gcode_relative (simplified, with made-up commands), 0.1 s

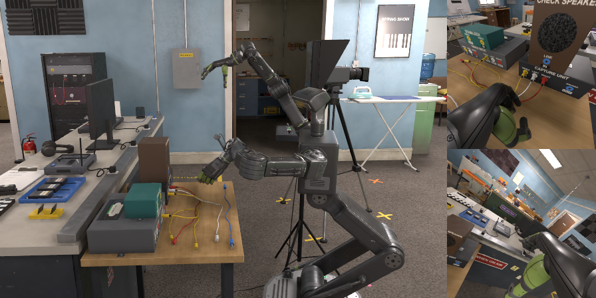R 519 -66 1343, 34 0 -94, 94 1 34, 96, tips 15 -12 123, 21 106 124, 4 106 125, -13 107 122, -28 104 102. L 519 166 917, 42 -40 -81, -53 -84 14, 14, tips 17 -27 106, 17 -67 108, 7 -44 74, -10 -40 66, -22 -39 60. Base. Camera 111 1772 1516, 19 -95 -26, -98 -19 -1

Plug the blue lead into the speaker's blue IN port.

T2 G91 G1 X-7.3 Y-10.0 Z-1.1 A0.8 B-0.4 C-3.9 S13.7
